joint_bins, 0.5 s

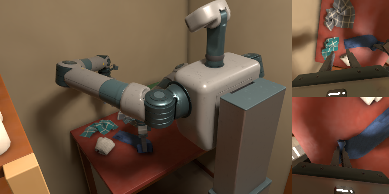R joints 69 2 -104 101 -110 78 44, 412 113 24, -7 4 -100, 85 -52 -8, 9. L joints 98 26 -110 83 -81 75 -14, 688 159 212, 0 0 -100, -93 -37 0, 49. Torso joints 795. Base. Camera -520 660 980, 73 -46 -50, -56 -82 -7

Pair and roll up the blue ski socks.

117 147 150 107 176 112 70 8 128 128 128 128 128 128 128 98 128 128 128 128
